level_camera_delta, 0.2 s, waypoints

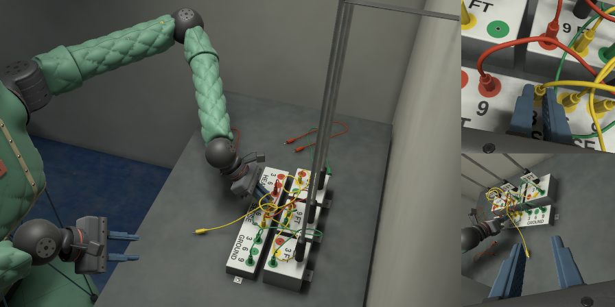R -197 941 720, 75 55 37, 6 50 -86, 31. L 127 1190 1086, 67 71 -22, -31 0 -95, 11. Base. Camera 1249, 1 68 74, 100 -1 0

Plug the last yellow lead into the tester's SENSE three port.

R500500500500500500500 L500505499500500500489 B500500500
